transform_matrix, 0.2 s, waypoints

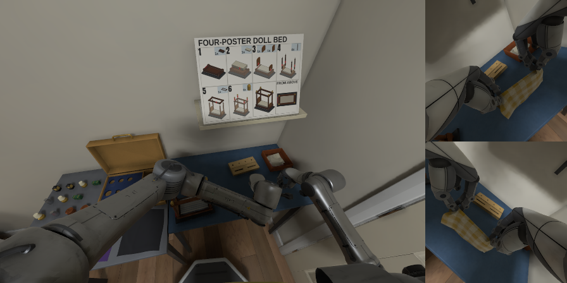R 464 -383 111, -2 6 -100, 96 30 0, 0, tips 19 50 132, 26 60 135, 7 57 134, -11 46 60. L 449 -249 110, -1 -7 -100, -100 7 0, 0, tips 19 -51 131, 26 -63 136, 6 -58 134, -11 -47 60. Base. Head -4 45. Camera 135 -9 785, 70 -5 -71, -7 -100 0
right matrix: -0.295 0.955 -0.022 0.464 0.953 0.296 0.064 -0.383 0.068 -0.002 -0.998 0.111; gripper: 0.000; thumb: 0.019 0.050 0.132; index: 0.026 0.060 0.135; middle: 0.007 0.057 0.134; ring: -0.011 0.046 0.060
left matrix: -0.066 -0.998 -0.007 0.449 -0.995 0.066 -0.073 -0.249 0.074 0.002 -0.997 0.110; gripper: 0.000; thumb: 0.019 -0.051 0.131; index: 0.026 -0.063 0.136; middle: 0.006 -0.058 0.134; ring: -0.011 -0.047 0.060
base: 0.000 0.000 0.000
head: -0.069 0.785

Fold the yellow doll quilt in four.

right matrix: -0.294 0.956 -0.024 0.464 0.953 0.294 0.065 -0.383 0.069 -0.003 -0.998 0.111; thumb: 0.020 0.065 0.125; index: 0.023 0.048 0.130; middle: 0.006 0.049 0.130
left matrix: -0.066 -0.998 -0.008 0.448 -0.995 0.066 -0.073 -0.249 0.073 0.003 -0.997 0.110; thumb: 0.020 -0.063 0.125; index: 0.024 -0.050 0.131; middle: 0.006 -0.051 0.130
base: 0.000 0.000 -0.001
